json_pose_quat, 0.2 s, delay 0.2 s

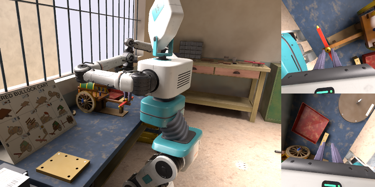R 449 -200 989, 0 0 -100, -87 -49 -1, 26. L 287 16 917, -1 0 -100, 100 -8 -1, 24. Base. Camera -435 970 1334, 52 -80 -31, -83 -56 4
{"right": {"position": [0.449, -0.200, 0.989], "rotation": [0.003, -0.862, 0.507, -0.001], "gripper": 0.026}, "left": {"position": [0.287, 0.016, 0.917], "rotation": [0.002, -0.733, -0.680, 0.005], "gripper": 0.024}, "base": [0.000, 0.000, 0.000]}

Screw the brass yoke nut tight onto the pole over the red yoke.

{"right": {"position": [0.450, -0.200, 0.988], "rotation": [0.002, -0.862, 0.506, -0.001]}, "left": {"gripper": 0.038}}
